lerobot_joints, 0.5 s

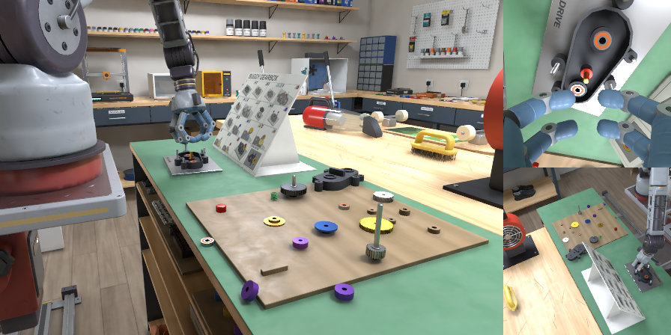R joints -57 47 97 -15 46 47, 558 437 75, 7 -23 -97, 93 36 -1, 22, tips 18 -19 131, 18 19 131, -18 18 131, -18 -18 131. Torso joints 520. Base. Camera 288 -566 289, 39 88 -27, 91 -41 0
{"j1.pos": -57.0, "j2.pos": 47.0, "j3.pos": 97.2, "j4.pos": -15.2, "j5.pos": 45.8, "j6.pos": 47.3, "grip.pos": 17, "thumb_x.pos": 18.3, "thumb_y.pos": -19.0, "thumb_z.pos": 131.0, "index_x.pos": 18.4, "index_y.pos": 18.7, "index_z.pos": 130.6, "middle_x.pos": -18.4, "middle_y.pos": 18.1, "middle_z.pos": 130.5, "ring_x.pos": -18.4, "ring_y.pos": -18.5, "ring_z.pos": 130.7, "t1.pos": 519.9, "forward.pos": 0.0, "left.pos": 0.0, "turn_left.pos": 0.0}

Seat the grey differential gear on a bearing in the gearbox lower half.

{"j1.pos": -57.0, "j2.pos": 46.4, "j3.pos": 97.1, "j4.pos": -15.1, "j5.pos": 46.6, "j6.pos": 47.0, "grip.pos": 42, "thumb_x.pos": 18.3, "thumb_y.pos": -40.0, "thumb_z.pos": 145.0, "index_x.pos": 18.4, "index_y.pos": 41.7, "index_z.pos": 145.6, "middle_x.pos": -18.4, "middle_y.pos": 41.2, "middle_z.pos": 145.5, "ring_x.pos": -18.4, "ring_y.pos": -41.5, "ring_z.pos": 145.7, "t1.pos": 519.9, "forward.pos": 0.0, "left.pos": 0.0, "turn_left.pos": 0.0}
